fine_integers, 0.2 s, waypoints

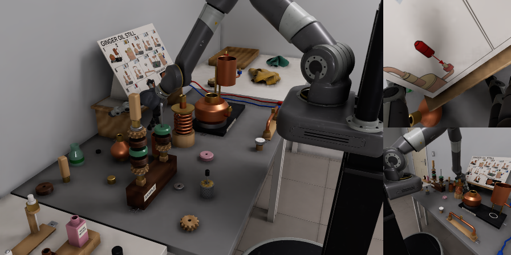R 746 10 880, 68 10 -72, -47 -69 -55, 152, tips 0 -93 176, 30 124 158, 0 90 178, -30 124 157. Base. Camera 17 1076 1477, 36 -82 -44, -91 -41 0
74574,958,88040,-24259,9675,-9010,15230,0,-9274,17599,3034,12367,15799,0,9023,17820,-3034,12420,15728,0,0,0

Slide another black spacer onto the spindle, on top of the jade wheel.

74582,955,87605,-24261,9678,-9009,15230,0,-9210,17646,3034,12489,15714,0,9056,17808,-3034,12414,15780,0,0,4
